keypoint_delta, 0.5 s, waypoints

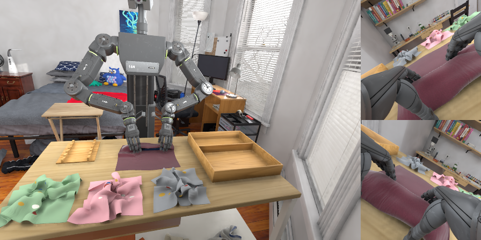R -174 481 810, 26 97 -2, 25 -8 -96, 81, tips 13 -11 103, 18 90 104, 4 90 105, -10 90 102, -23 88 85. L -64 481 836, -21 97 -14, -25 9 97, 81, tips 13 10 103, 17 -86 105, 3 -90 105, -10 -90 102, -23 -88 85. Base. Camera 499, 3 37 93, 100 -8 0

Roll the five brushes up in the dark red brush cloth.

R499499503508498470492504529t500519501i500476501m500480500r500480500l500490506 L499500505506499475494502521t500488501i501515500m500520500r500520500l500512506 B500500500
